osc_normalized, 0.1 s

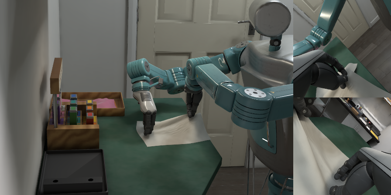R 580 -36 815, 0 2 -100, 0 100 2, 19, tips 15 19 124, 21 48 125, 4 57 125. L 425 -19 874, 0 0 -100, 12 99 0, 0, tips 17 -53 121, 22 -65 124, 5 -42 123. Base. Camera 945 1324 1416, -24 -92 -32, -97 24 4

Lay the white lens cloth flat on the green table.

[0.000, 0.000, 0.000, 0.000, 0.000, 0.000, 1.00, 0.003, 0.047, -0.016, -0.003, -0.030, -0.017, 0.000, -0.016, -0.009, 0.000, 0.000, 0.000, 0.000, 0.000, 0.000, 1.00, 0.000, 0.000, 0.000, 0.000, 0.000, 0.000, 0.000, 0.000, 0.000, 0.000, 0.000, 0.000]
